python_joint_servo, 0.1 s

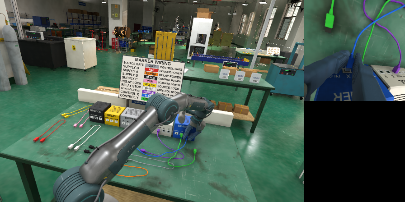R joints 47 55 55 14 81 -38, 538 -461 848, 6 29 -96, 21 93 30, 13. Torso joints 44. Base. Camera -337 -197 1481, 91 -3 -41, 0 -100 8
arm.servo_j([0.825, 0.952, 0.951, 0.249, 1.414, -0.669])
arm.gripper.move(0.013)
torso.move(0.044)
base.move(0.000, 0.000, 0.000)

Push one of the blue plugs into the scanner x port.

arm.servo_j([0.821, 0.969, 0.920, 0.249, 1.427, -0.662])
arm.gripper.move(0.000)
